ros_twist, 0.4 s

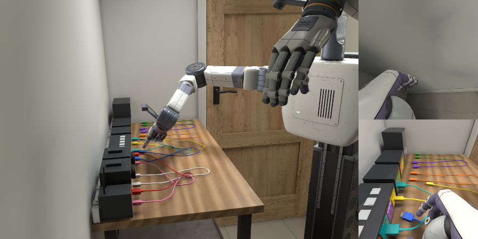R 426 -597 68, 37 -43 -82, -76 -65 0, 26, tips 15 19 124, 15 75 126, 6 43 74, -10 41 66, -21 39 59. L 601 170 433, 0 0 -100, -100 0 0, 96, tips 15 12 123, 21 -106 124, 4 -106 125, -13 -107 122, -28 -104 102. Base. Camera 1104 463 551, -61 -74 -29, -77 64 -2

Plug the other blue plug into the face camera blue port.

right_twist: {linear: {x: -0.040, y: -0.061, z: -0.056}, angular: {x: 0.01, y: 0.01, z: -0.04}}
right_gripper: {position: 0.026}
right_thumb: {thumb_x: 0.000, thumb_y: 0.000, thumb_z: 0.000}
right_index: {index_x: 0.000, index_y: 0.000, index_z: 0.000}
right_middle: {middle_x: 0.000, middle_y: 0.000, middle_z: 0.000}
right_ring: {ring_x: 0.000, ring_y: 0.000, ring_z: 0.000}
right_little: {little_x: 0.000, little_y: 0.000, little_z: 0.000}
left_twist: {linear: {x: 0.000, y: 0.000, z: 0.000}, angular: {x: 0.00, y: 0.00, z: 0.00}}
left_gripper: {position: 0.096}
left_thumb: {thumb_x: 0.000, thumb_y: 0.000, thumb_z: 0.000}
left_index: {index_x: 0.000, index_y: 0.000, index_z: 0.000}
left_middle: {middle_x: 0.000, middle_y: 0.000, middle_z: 0.000}
left_ring: {ring_x: 0.000, ring_y: 0.000, ring_z: 0.000}
left_little: {little_x: 0.000, little_y: 0.000, little_z: 0.000}
cmd_vel: {linear: {x: 0.000, y: 0.000}, angular: {z: 0.000}}
